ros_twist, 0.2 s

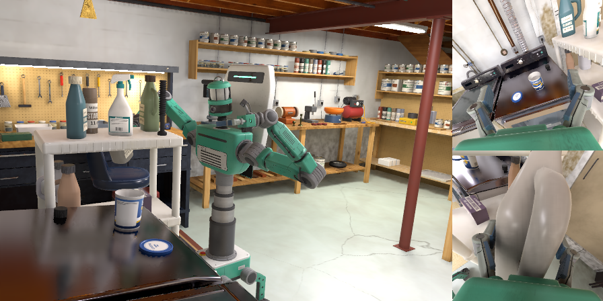R 552 -260 233, 76 50 -41, 55 -84 -1, 94. L 413 508 428, 99 -13 -7, -14 -97 -19, 116. Base. Camera 1344 1755 629, -59 -78 -20, -80 60 5

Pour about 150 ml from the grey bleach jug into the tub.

right_twist: {linear: {x: 0.002, y: 0.006, z: 0.001}, angular: {x: 0.00, y: 0.00, z: 0.00}}
right_gripper: {position: 0.084}
left_twist: {linear: {x: 0.000, y: 0.006, z: -0.002}, angular: {x: 0.00, y: 0.00, z: 0.00}}
left_gripper: {position: 0.116}
cmd_vel: {linear: {x: -0.125, y: 0.215}, angular: {z: -0.33}}
